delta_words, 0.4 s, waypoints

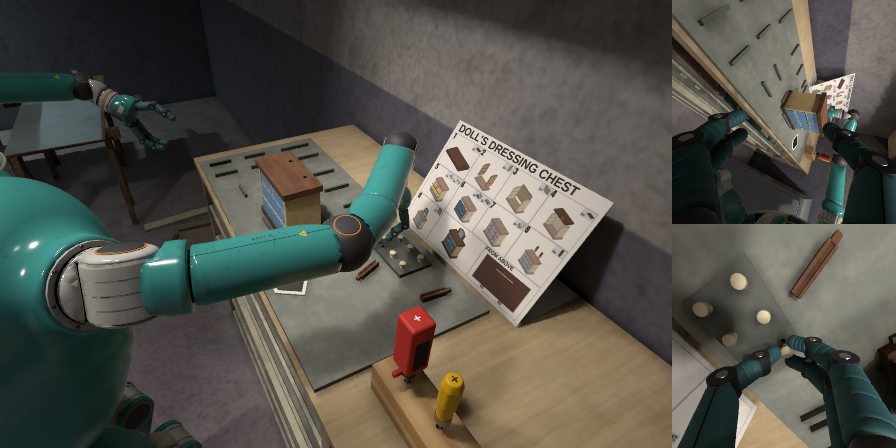R 117 632 797, -7 100 1, -100 -7 5, 4, tips 0 -11 145, 12 11 146, -12 8 146. L -477 493 1089, 86 50 -12, 48 -86 -15, 84, tips 0 52 146, 12 -49 146, -12 -49 146. Base. Camera 689, 0 60 80, 100 0 0

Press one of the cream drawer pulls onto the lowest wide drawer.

R left 60 up 20 near 10 tipaway 2 ccw 14 tipright 12 close 4t500505498i500494498m500497499 L right 50 up 20 near 30 tipaway 12 cw 5 tipleft 2 close 28t500489499i500520500m500520500 B500500500
